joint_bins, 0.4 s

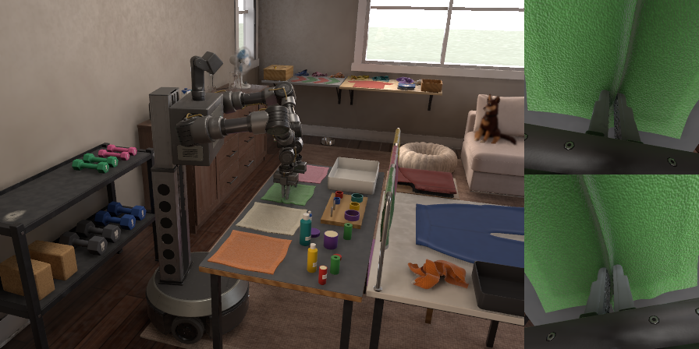R joints 104 7 -126 105 -53 5 107, 474 -93 16, 0 0 -100, 98 -21 0, 7. L joints 104 2 -128 94 -51 11 79, 510 63 15, 0 0 -100, -98 22 0, 8. Torso joints 652. Base. Camera 573 -2082 906, -10 93 -36, 99 11 1

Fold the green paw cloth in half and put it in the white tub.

130 128 129 128 127 130 128 17 130 128 129 129 127 129 128 18 128 128 128 128
